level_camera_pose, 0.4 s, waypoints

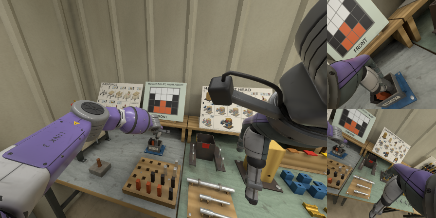R 163 178 162, 0 100 0, 49 0 87, 96, tips 15 -12 123, 21 106 124, 4 106 125, -13 107 122. L -39 439 615, -13 98 12, -22 9 -97, 8, tips 15 -30 124, 16 -64 125, 7 -43 68, -10 -41 63. Base. Camera 1281, 0 34 94, 100 0 0
R541545291500600500549500587096t500500500i500500500m500500500r500500500 L490610404487598512478509403008t500500500i500500500m500500500r500500500 B500500500

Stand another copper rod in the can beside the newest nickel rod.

R541544290 L488602391487598512478509403013t500503500i499498500m500500506r500500502
